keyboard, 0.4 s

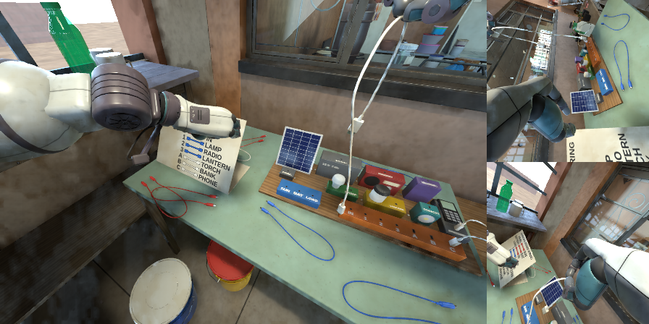R 203 10 288, -6 95 29, -21 -30 93, 0, tips 24 49 134, 28 65 136, 9 56 79. L -53 269 424, 15 68 71, -99 13 8, 11, tips 21 -36 153, 23 -80 155, 9 -54 93. Base. Camera 575, 0 66 75, 100 0 0

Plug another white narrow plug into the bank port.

B 0 0 -4.2
